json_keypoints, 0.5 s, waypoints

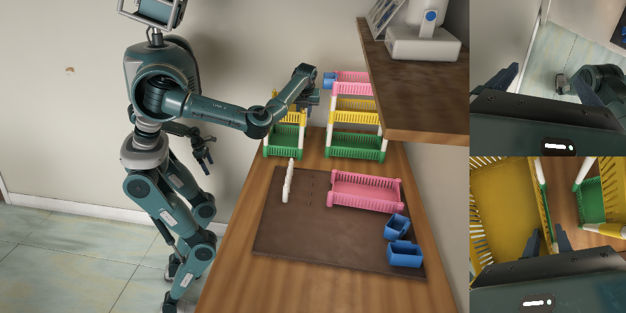R 564 18 978, 11 40 -91, 96 -29 -1, 30. L 167 331 560, 35 -11 -93, -17 -98 6, 110. Base. Camera 223 -1310 1554, 4 87 -50, 100 -6 -2
{"right": {"points": [550.3, -30.2, 1087.3, 540.1, 25.5, 978.6, 587.5, 11.0, 978.1]}, "left": {"points": [124.6, 344.8, 671.4, 155.9, 267.4, 563.4, 177.7, 395.3, 556.2]}, "base": [0.0, 0.0, 0.000]}

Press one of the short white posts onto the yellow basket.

{"right": {"points": [546.4, -41.4, 1121.5, 536.5, 13.6, 1012.5, 584.1, -0.5, 1012.4]}, "base": [0.1, 0.1, 0.000]}
